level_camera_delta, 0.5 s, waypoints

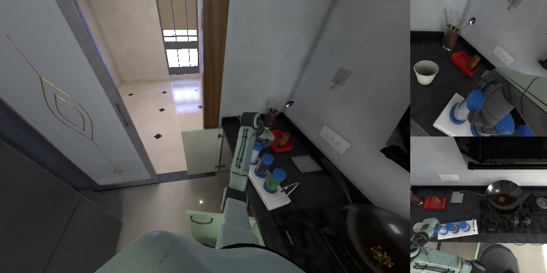R 306 588 532, 0 100 1, 95 0 31, 51, tips 20 20 149, 31 90 150, 8 90 150, -13 51 68. Base. Camera 766, 0 69 72, 100 0 0

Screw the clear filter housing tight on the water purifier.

R500500500499528500502t500499500i500502500m500501500r500499501 B500500500
